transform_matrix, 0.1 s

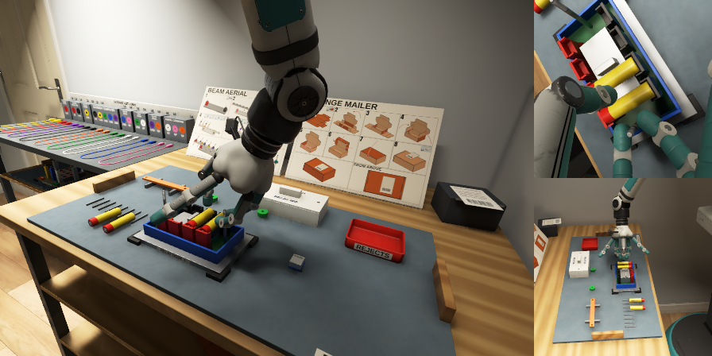R 548 -77 102, 10 49 -86, -18 -85 -50, 28, tips 0 -22 146, 112 -36 130, 13 17 147, -13 17 147, -113 -37 129. Base. Camera 166 -254 338, 90 21 -38, 25 -97 5
matrix: 0.979 -0.177 0.099 0.548 -0.203 -0.846 0.492 -0.077 -0.004 -0.502 -0.865 0.102; gripper: 0.028; thumb: 0.000 -0.022 0.146; index: 0.112 -0.036 0.130; middle: 0.013 0.017 0.147; ring: -0.013 0.017 0.147; little: -0.113 -0.037 0.129
base: 0.000 0.000 0.000

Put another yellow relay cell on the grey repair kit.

matrix: 0.979 -0.176 0.099 0.547 -0.202 -0.847 0.491 -0.077 -0.003 -0.501 -0.866 0.094; index: 0.113 -0.036 0.129; middle: 0.013 0.018 0.147; ring: -0.013 0.018 0.147; little: -0.112 -0.036 0.130
